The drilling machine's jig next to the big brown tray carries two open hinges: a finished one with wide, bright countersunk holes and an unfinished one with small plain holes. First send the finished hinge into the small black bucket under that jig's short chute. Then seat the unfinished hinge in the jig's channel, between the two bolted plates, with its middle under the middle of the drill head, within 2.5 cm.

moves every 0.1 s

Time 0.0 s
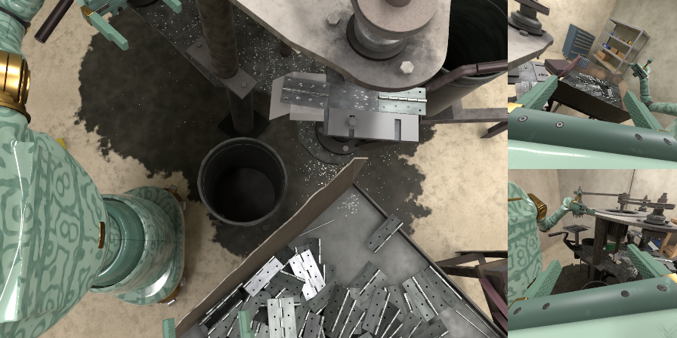C577 R478644229486507599595472516110e437693164 L454640347574506433435478427110e357682379

hold
R498499498 L506501495501502501500
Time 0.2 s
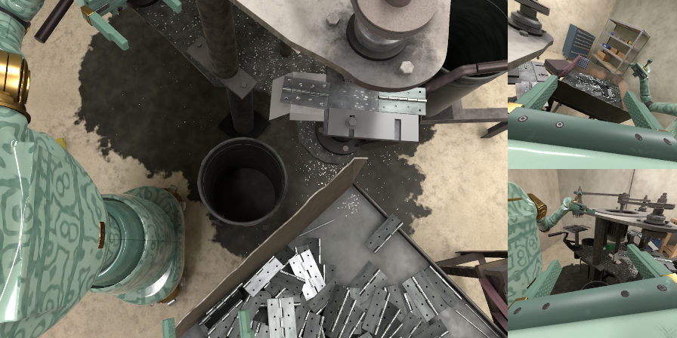C577 R477644229486507599595472516110e437693164 L454640346574506433435478427110e357682379

R496499495 L516503489504505502496
R494498489 L527505481506508504500
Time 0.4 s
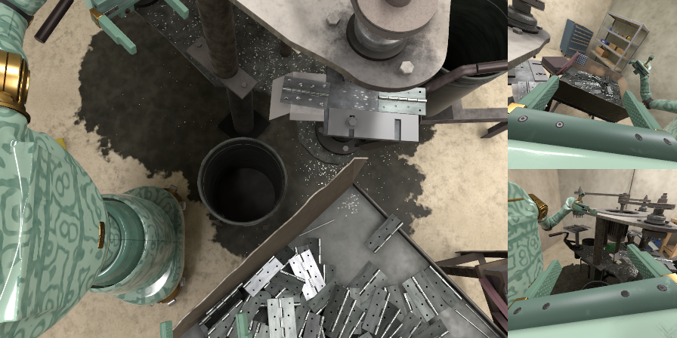C577 R476644228486507599595472516110e436693163 L459640344570510430432479429106e360679383

R491496483 L535508475508510505500
R487495477 L539512471508509504500
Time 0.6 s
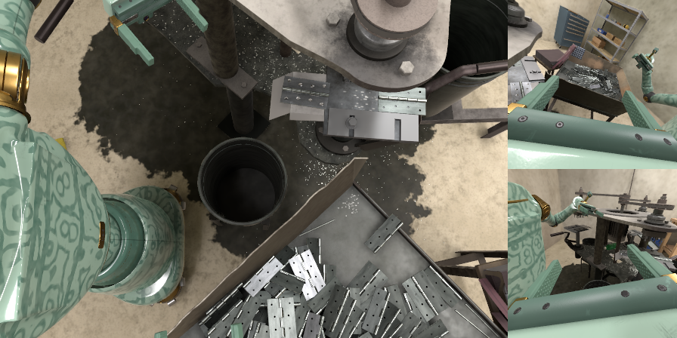C577 R474643224486507599595472515110e434692161 L467642338564517425428480434106e368672390

R484495473 L538514469506508502497
R482494470 L537519468504506501500
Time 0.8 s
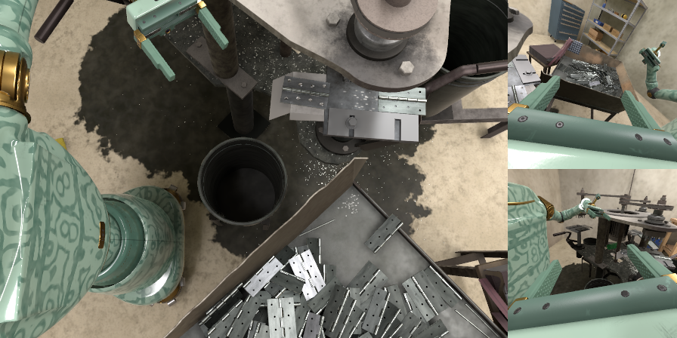C577 R471642217486507599595472515110e431692157 L475645331559521422424482438103e377663395

R482493469e485498486 L535524471503503500500
R481493469 L532531478501497498500
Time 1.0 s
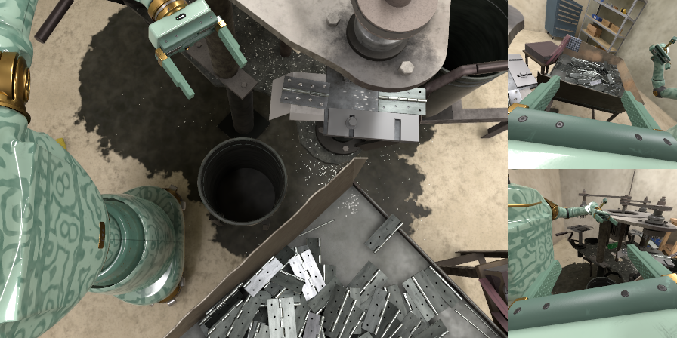C577 R468641212486507599595472515110e428691154 L481649327557523421423483439103e385654398

R482493471 L528537486498490496496e518471504
R483494474 L522542498497485497500e510481502
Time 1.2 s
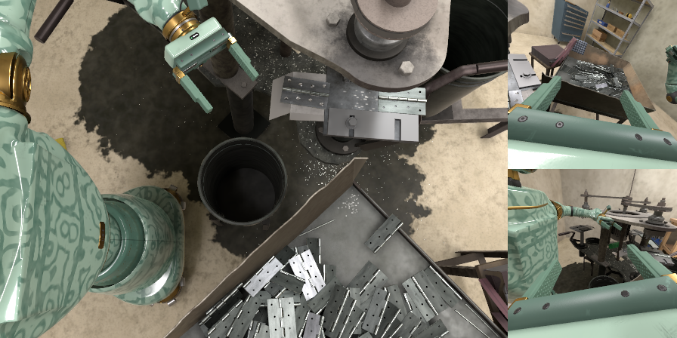C577 R464639205486507599595472515110e425691151 L489659323565519426428484433099e389648399

R485495476 L518547510499481499500
R489496483 L514543516500481501500
